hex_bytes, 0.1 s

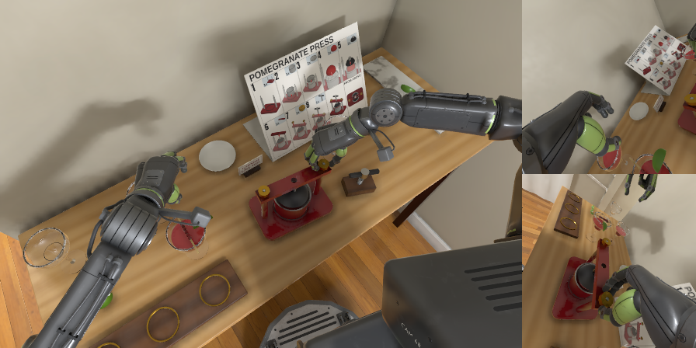R 150 727 448, -2 100 2, -100 -1 -8, 26, tips 15 25 125, 24 66 125, 6 65 126, -10 40 66, -22 40 60. L -190 608 330, 0 95 31, -1 31 -95, 44, tips 15 -18 124, 24 -77 125, 7 -76 125, -10 -41 66, -21 -40 59. Base. Camera 915, -2 87 50, 100 2 0

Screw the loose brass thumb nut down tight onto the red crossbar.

800800800800800800E738168B97C67EB7C37EE8007B37D480080080080B8007F28008008008008008008B3800800800800800800800800800800800800800800800800800800
